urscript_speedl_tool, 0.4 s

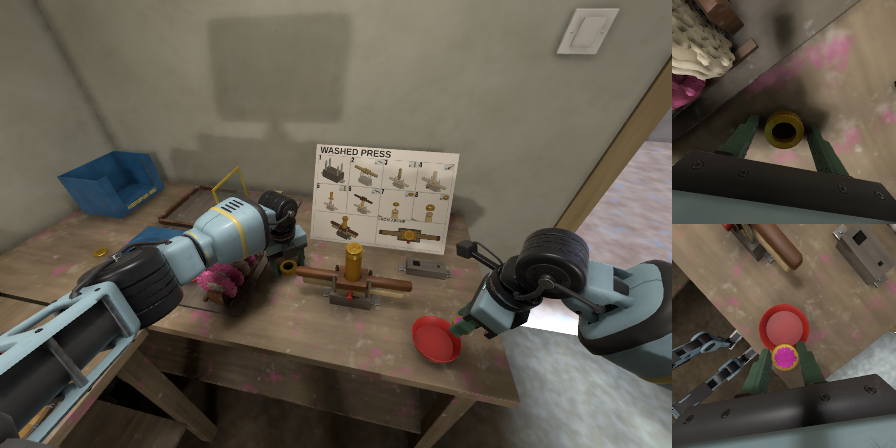R 238 448 264, -20 97 17, 65 0 76, 35. L -135 557 497, 1 100 0, 86 -1 51, 68. Base. Camera 1369, 0 63 78, 100 0 0

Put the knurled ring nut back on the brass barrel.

speedl(in_tool([0.000, 0.000, 0.000, 0.00, 0.00, 0.00]), a=5) # right
rq_move(204) # right
speedl(in_tool([0.002, -0.002, 0.002, 0.00, 0.00, 0.00]), a=5) # left
rq_move(177) # left
set_base([0.000, 0.000, 0.000])
